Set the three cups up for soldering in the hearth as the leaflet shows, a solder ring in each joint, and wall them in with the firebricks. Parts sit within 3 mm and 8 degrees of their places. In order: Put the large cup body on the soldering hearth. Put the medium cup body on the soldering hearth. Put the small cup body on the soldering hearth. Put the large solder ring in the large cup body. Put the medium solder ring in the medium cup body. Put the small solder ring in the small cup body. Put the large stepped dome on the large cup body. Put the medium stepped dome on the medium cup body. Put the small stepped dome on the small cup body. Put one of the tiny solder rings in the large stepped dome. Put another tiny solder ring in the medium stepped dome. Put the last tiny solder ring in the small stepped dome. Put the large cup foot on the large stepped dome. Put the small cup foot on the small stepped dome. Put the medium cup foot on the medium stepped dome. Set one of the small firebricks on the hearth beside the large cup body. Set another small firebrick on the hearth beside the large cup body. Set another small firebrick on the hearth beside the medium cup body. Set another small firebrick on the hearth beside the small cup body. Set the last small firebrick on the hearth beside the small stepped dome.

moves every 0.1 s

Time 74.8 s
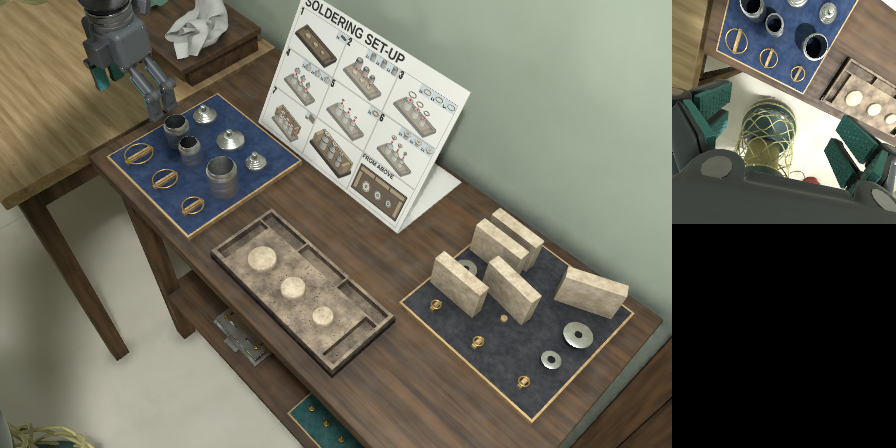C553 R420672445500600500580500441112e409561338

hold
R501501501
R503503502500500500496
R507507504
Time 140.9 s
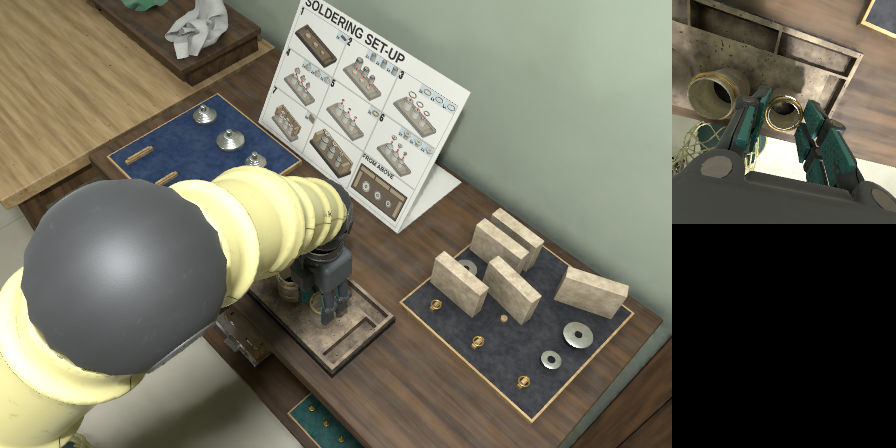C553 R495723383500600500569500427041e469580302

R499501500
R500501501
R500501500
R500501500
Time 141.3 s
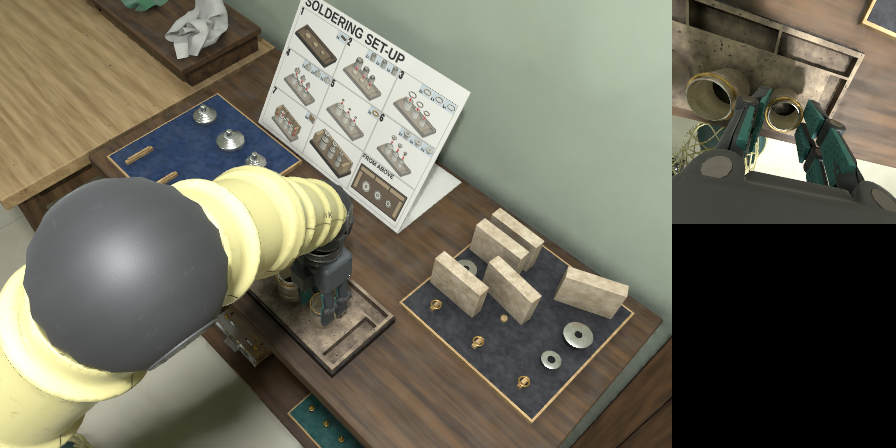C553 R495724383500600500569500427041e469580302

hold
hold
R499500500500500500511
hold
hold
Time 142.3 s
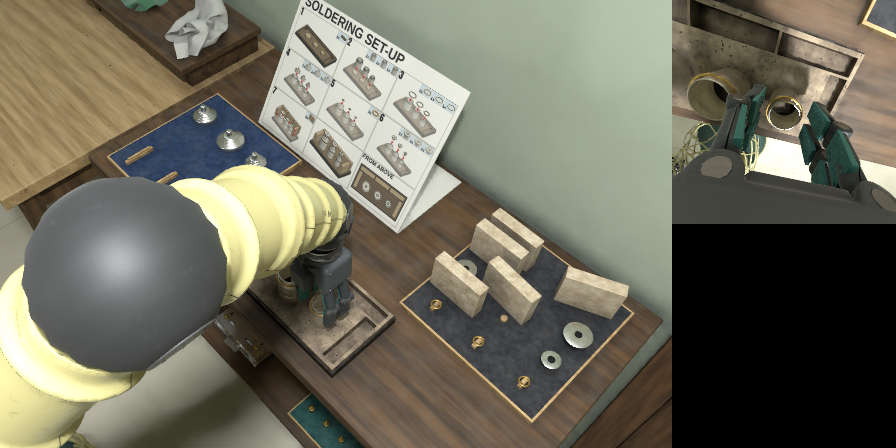C553 R495723383500600500569500427052e469580302

R499485499
R497479501
R493478511
R489482523e494496509
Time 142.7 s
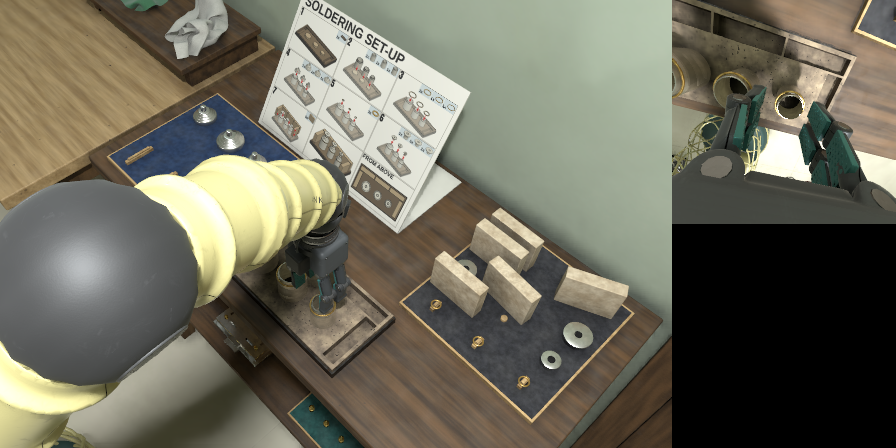C553 R493714386500600500569500427052e465577299

R486490533
R484498539
R483500542
R482500543500500500505e496504535
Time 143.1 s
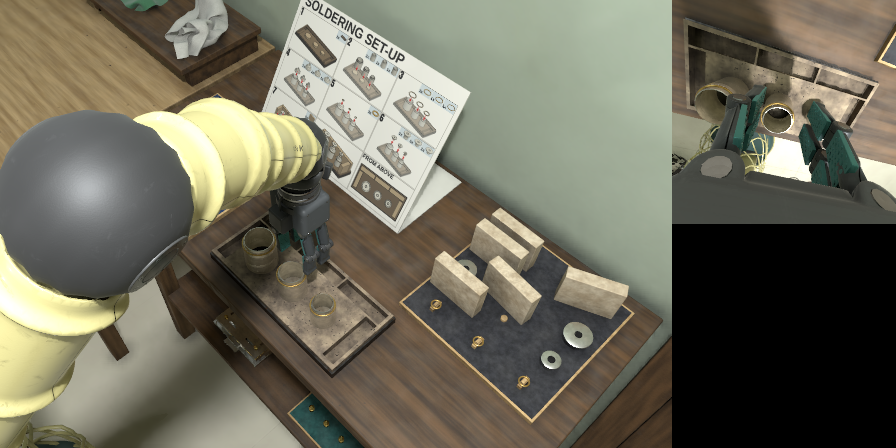C553 R486713403500600499569499427052e463577313

R481500541
R481500540
R480500539
R480500538
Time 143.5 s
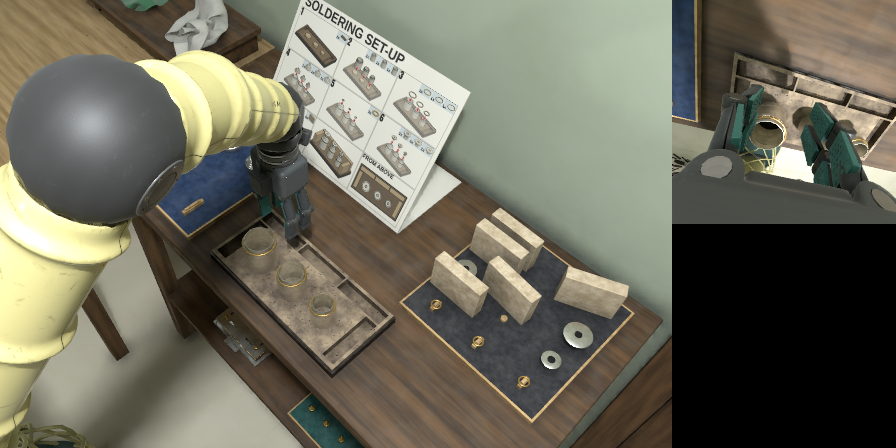C553 R477713421500600499569499427057e459578328

R481500538e495506529
R482500539501500500505
R481500540
R479499540
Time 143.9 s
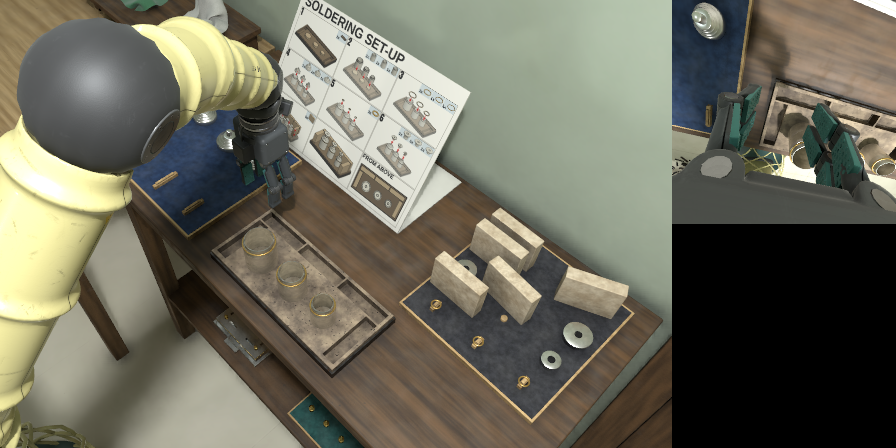C553 R468713438500600499569499427062e455581343

R480499538
R481499538e492510527
R481499538
R481500539501500500509
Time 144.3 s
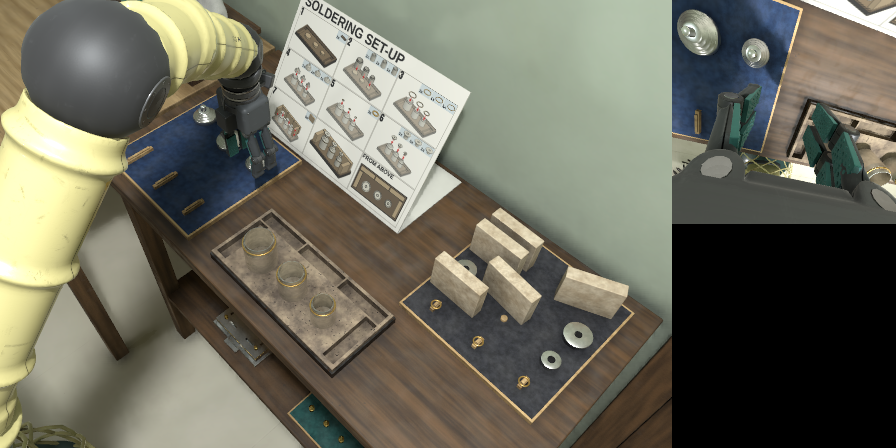C553 R460712456500600500569500427062e450585356

R480500540
R481501539
R481503539
R481505538e490519529
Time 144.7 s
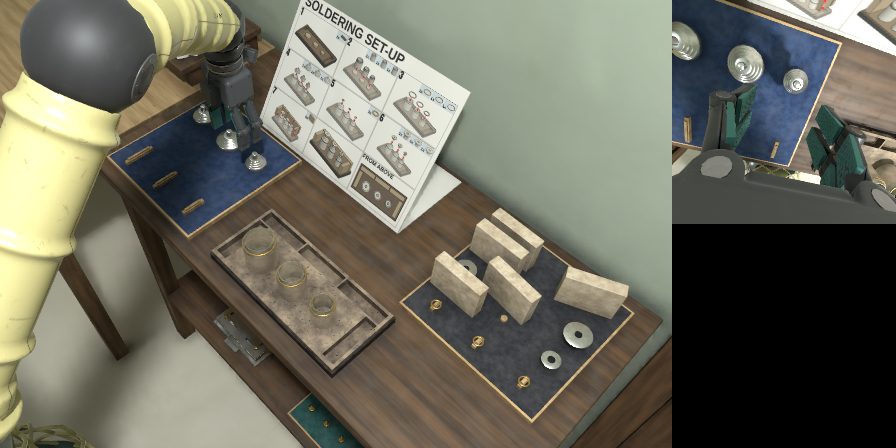C553 R452713471500600500569500427071e443591370

R483509537
R485514535
R487523529
R490529521
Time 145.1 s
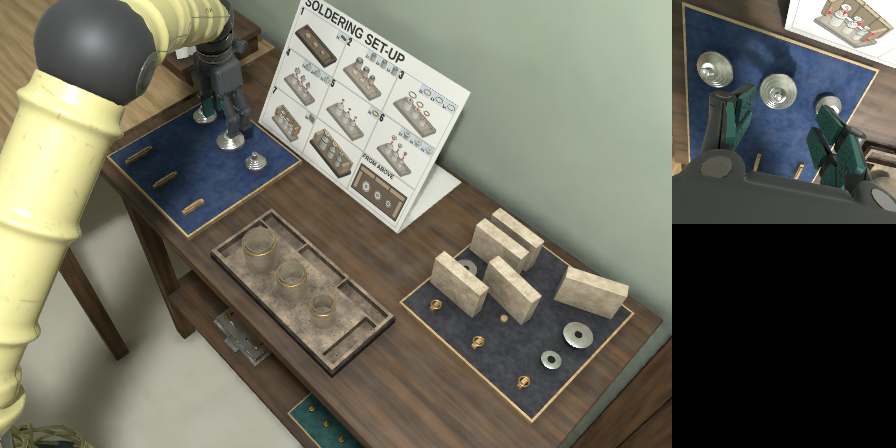C553 R444721487500600500569500427071e439601383

R495528510
R499524502
R500518499
R500511500
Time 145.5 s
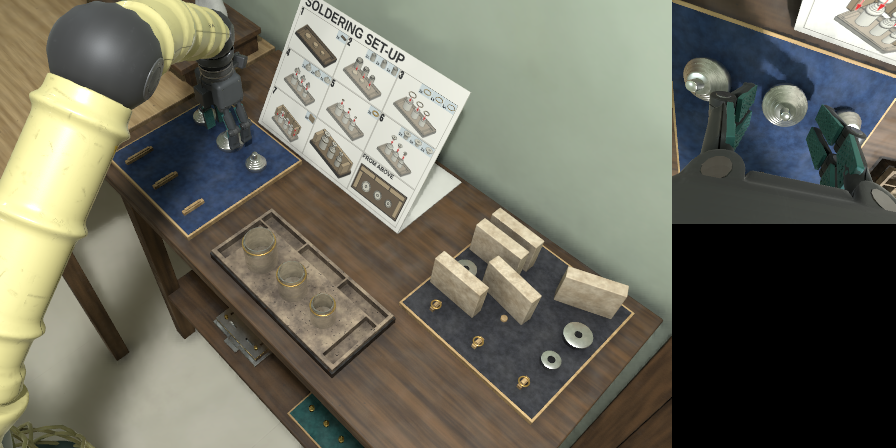C553 R444731489500600500569500427071e438607388

R500507500
R501504500
R501502500
hold
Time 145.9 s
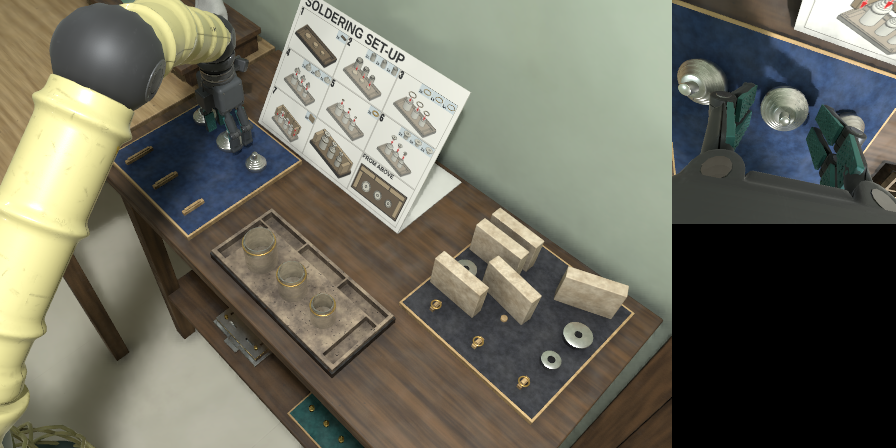C553 R444733489500600500569500427071e439608389

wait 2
R500501500
R500503500
R500504500
R500505500e505504501
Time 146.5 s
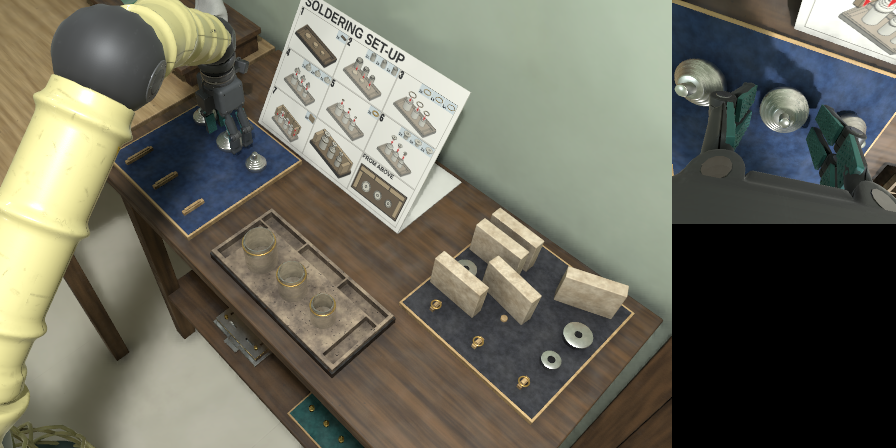C553 R444734489500600500569500427071e439609389

R500505499
R501505499
R500503500
R500502501
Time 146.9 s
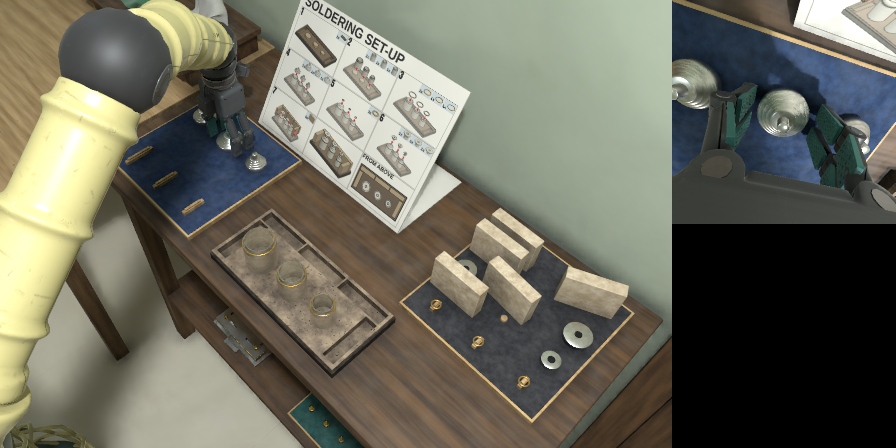C553 R444736489500600500569500427071e440610389

R500502501
R500502500
hold
R499501500500500500492
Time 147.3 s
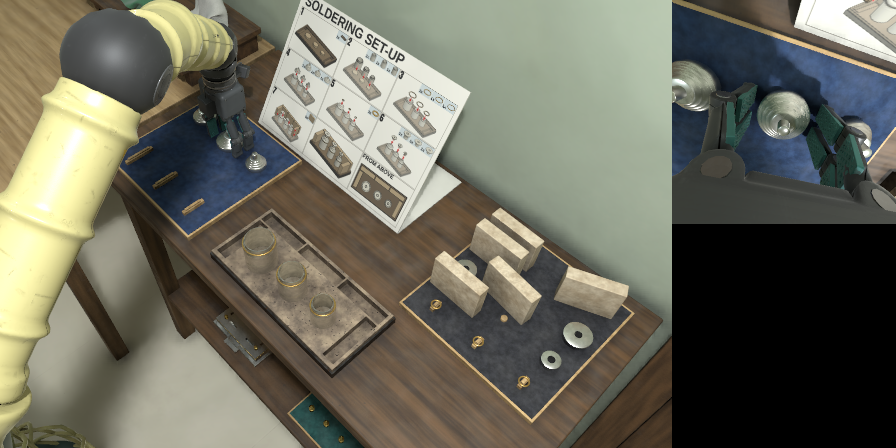C553 R444737489500600500569500427071e440611390

hold
R500500500
hold
R500499499500500500490
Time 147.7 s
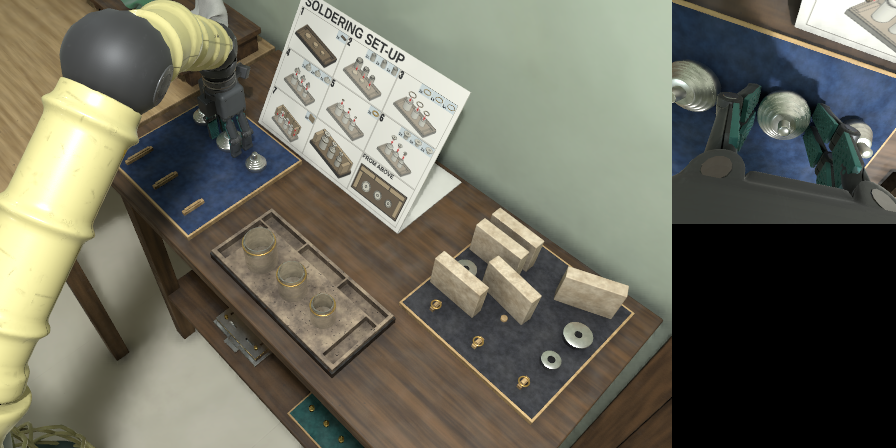C553 R444737489500600500569500427063e440611390

hold
hold
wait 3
R500497500
R500493500
